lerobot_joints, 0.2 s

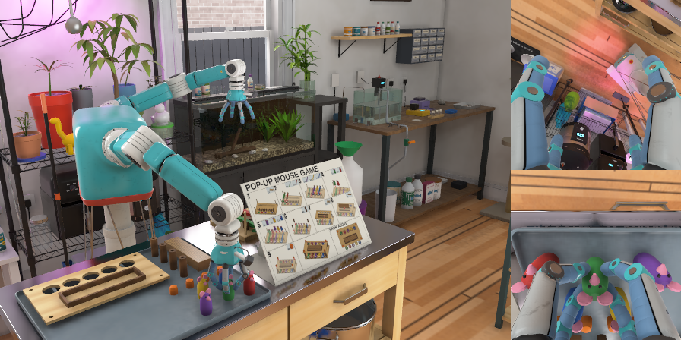R joints 34 108 -82 62 -47 61 -22, 208 -796 968, -1 0 -100, -90 43 1, 24, tips 0 -18 122, 17 0 123, 0 19 122, -20 0 122. L joints 107 30 -71 54 -77 105 -41, 541 95 1226, 0 0 -100, 0 -100 0, 126, tips 0 73 123, 73 0 123, 0 -73 123, -73 0 123. Torso joints 512. Base. Camera -111 -1872 1625, 33 90 -29, 94 -35 -2
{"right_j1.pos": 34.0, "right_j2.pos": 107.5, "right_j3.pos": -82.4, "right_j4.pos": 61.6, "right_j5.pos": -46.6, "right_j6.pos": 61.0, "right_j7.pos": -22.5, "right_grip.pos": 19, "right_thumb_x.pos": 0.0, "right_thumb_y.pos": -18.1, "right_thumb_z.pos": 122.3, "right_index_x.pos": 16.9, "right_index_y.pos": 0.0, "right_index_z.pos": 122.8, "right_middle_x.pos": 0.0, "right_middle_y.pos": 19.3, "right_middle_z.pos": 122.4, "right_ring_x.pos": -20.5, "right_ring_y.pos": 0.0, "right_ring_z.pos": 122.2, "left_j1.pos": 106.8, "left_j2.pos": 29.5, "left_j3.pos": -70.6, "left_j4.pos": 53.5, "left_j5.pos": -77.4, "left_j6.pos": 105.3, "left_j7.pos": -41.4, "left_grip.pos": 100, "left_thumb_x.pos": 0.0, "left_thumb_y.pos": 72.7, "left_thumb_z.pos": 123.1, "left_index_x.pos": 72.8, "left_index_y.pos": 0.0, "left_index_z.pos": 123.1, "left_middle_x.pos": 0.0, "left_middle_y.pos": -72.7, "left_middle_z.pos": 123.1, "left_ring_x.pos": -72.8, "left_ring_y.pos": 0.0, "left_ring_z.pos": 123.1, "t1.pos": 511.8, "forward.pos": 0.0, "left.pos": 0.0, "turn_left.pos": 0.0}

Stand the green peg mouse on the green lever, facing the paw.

{"right_j1.pos": 35.7, "right_j2.pos": 111.5, "right_j3.pos": -80.2, "right_j4.pos": 64.1, "right_j5.pos": -48.6, "right_j6.pos": 64.7, "right_j7.pos": -20.8, "right_grip.pos": 7, "right_thumb_x.pos": 0.0, "right_thumb_y.pos": -10.4, "right_thumb_z.pos": 118.5, "right_index_x.pos": 3.2, "right_index_y.pos": 0.0, "right_index_z.pos": 115.9, "right_middle_x.pos": 0.0, "right_middle_y.pos": 7.6, "right_middle_z.pos": 116.6, "right_ring_x.pos": -8.8, "right_ring_y.pos": 0.0, "right_ring_z.pos": 117.3, "left_j1.pos": 106.8, "left_j2.pos": 29.6, "left_j3.pos": -70.6, "left_j4.pos": 53.6, "left_j5.pos": -77.4, "left_j6.pos": 105.3, "left_j7.pos": -41.4, "left_grip.pos": 100, "left_thumb_x.pos": 0.0, "left_thumb_y.pos": 72.7, "left_thumb_z.pos": 123.1, "left_index_x.pos": 72.8, "left_index_y.pos": 0.0, "left_index_z.pos": 123.1, "left_middle_x.pos": 0.0, "left_middle_y.pos": -72.8, "left_middle_z.pos": 123.1, "left_ring_x.pos": -72.8, "left_ring_y.pos": 0.0, "left_ring_z.pos": 123.1, "t1.pos": 511.9, "forward.pos": 0.0, "left.pos": 0.0, "turn_left.pos": 0.0}
